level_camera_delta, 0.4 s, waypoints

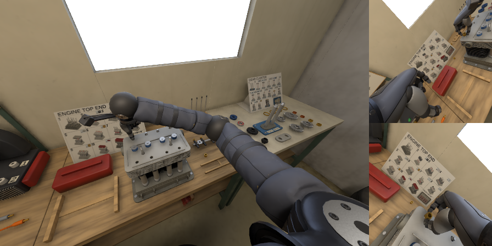R -227 369 378, 0 100 0, -49 0 87, 8, tips 14 31 125, 16 62 125, 7 45 63, -10 43 56, -22 42 51. L -506 273 154, 0 100 -1, -3 -1 -100, 43, tips 15 -7 125, 15 -87 126, 6 -43 74, -10 -40 66, -22 -39 60. Base. Head -23 39. Camera 624, 0 63 78, 100 0 0

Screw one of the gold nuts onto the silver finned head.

R492501505499494500501t500500500i500500500m500500501r500500500l501499501 L500500500500500500499t500500500i500500500m500500499r500501499l500500500 B500500500 E501500
